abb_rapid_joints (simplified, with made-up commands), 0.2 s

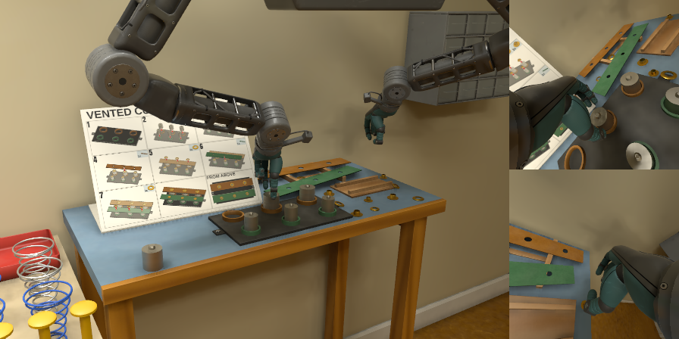R joints -18 56 -31 117 -5 -53 74, 357 -315 111, 0 -1 -100, 98 -21 1, 21, tips 16 22 106, 17 72 107, 6 43 74, -10 40 66. L joints 2 41 -81 115 -31 -64 83, 205 74 65, 0 -1 -100, -98 22 0, 56, tips 15 -11 124, 23 -83 126, 6 -83 125, -10 -40 65. Torso joints 635. Base. Camera -888 511 500, 89 -32 -31, -34 -94 0
T_ROB_R: MoveAbsJ [-18.4,56.1,-30.6,117.1,-5.2,-52.7,74.3], v10, fine, tool0;
T_ROB_R: g_MoveTo 20.9;
T_ROB_R: Set_thumb [16.4,21.7,106.2];
T_ROB_R: Set_index [16.7,71.9,107.3];
T_ROB_R: Set_middle [6.3,43.3,74.1];
T_ROB_R: Set_ring [-10.2,40.3,66.2];
T_ROB_L: MoveAbsJ [1.6,41.2,-81.1,114.9,-30.6,-64.1,83.0], v10, fine, tool0;
T_ROB_L: g_MoveTo 56.4;
T_ROB_L: Set_thumb [14.9,-11.3,124.3];
T_ROB_L: Set_index [23.4,-82.6,125.5];
T_ROB_L: Set_middle [6.4,-82.8,125.0];
T_ROB_L: Set_ring [-9.9,-40.0,65.4];
Set_torso [634.9];
Set_base [0.0,0.0,0.0];

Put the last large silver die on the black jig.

T_ROB_R: MoveAbsJ [-18.3,55.8,-30.7,116.9,-5.4,-52.6,74.3], v10, fine, tool0;
T_ROB_R: g_MoveTo 21.1;
T_ROB_R: Set_thumb [16.4,21.7,106.6];
T_ROB_R: Set_index [16.5,71.9,107.3];
T_ROB_R: Set_middle [6.3,43.3,74.2];
T_ROB_R: Set_ring [-10.2,40.3,66.3];
T_ROB_L: MoveAbsJ [1.3,45.7,-81.3,121.8,-29.9,-66.7,81.4], v200, fine, tool0;
T_ROB_L: g_MoveTo 58.6;
T_ROB_L: Set_thumb [15.1,-10.1,124.3];
T_ROB_L: Set_index [23.4,-83.3,125.5];
T_ROB_L: Set_middle [6.3,-83.9,125.1];
T_ROB_L: Set_ring [-9.9,-40.0,65.6];
Set_torso [635.9];
